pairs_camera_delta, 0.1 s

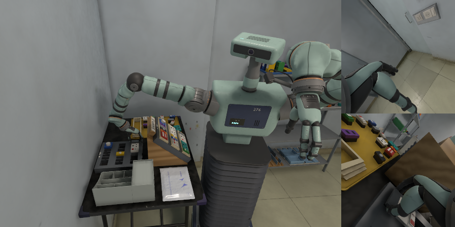R -218 169 1225, -1 89 46, 100 -3 9, 39, tips 13 13 104, 17 65 105, 3 65 105. L 300 67 475, -1 88 47, 12 -47 88, 81, tips 13 10 103, 18 -89 104, 3 -90 105. Base. Camera 783, 1 -88 -47

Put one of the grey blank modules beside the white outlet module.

R: position x=-1 y=+9 z=+6 rotation rx=+0.0 ry=+0.1 rz=+0.0 grip=-16 thumb thumb_x=+3 thumb_y=+36 thumb_z=-12 index index_x=-1 index_y=-24 index_z=-6 middle middle_x=+0 middle_y=-14 middle_z=-3 | L: position x=-1 y=+0 z=+0 | base forward=+0 left=+0 turn_left=+0.0
